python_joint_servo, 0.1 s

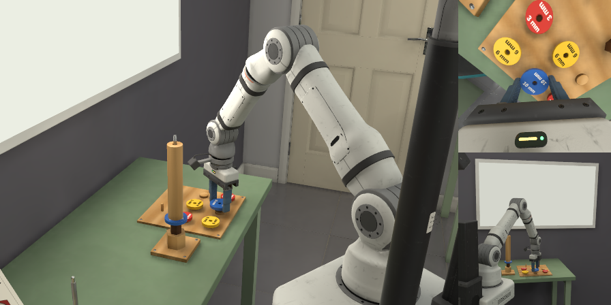R joints 2 46 97 0 36 -91, 629 -24 34, 1 0 -100, 100 -3 1, 56. Torso joints 479. Base. Camera -427 766 762, 73 -56 -40, -60 -80 3
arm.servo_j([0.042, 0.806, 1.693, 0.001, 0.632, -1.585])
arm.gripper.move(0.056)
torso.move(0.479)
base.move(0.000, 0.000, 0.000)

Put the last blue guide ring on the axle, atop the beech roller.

arm.servo_j([0.023, 0.714, 1.733, -0.012, 0.685, -1.627])
arm.gripper.move(0.045)
